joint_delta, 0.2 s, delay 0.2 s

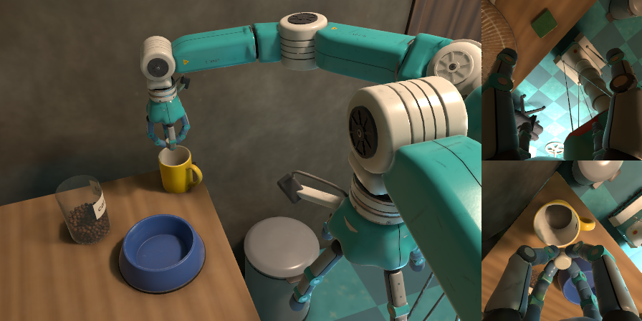R joints 42 74 -39 58 -98 86 79, 454 -638 160, -1 -1 -100, -1 100 -1, 16, tips 0 -14 123, 15 0 122, 0 16 123, -15 0 123. L joints 106 23 -63 91 -73 100 3, 353 -34 403, 0 0 -100, 0 -100 0, 126, tips 0 73 123, 73 0 123, 0 -73 123, -73 0 123. Torso joints 486. Camera 566 199 839, -24 -71 -67, -95 33 -1

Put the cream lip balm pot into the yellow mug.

R490493498448501479451485t500514492i482500489m500479488r521500488
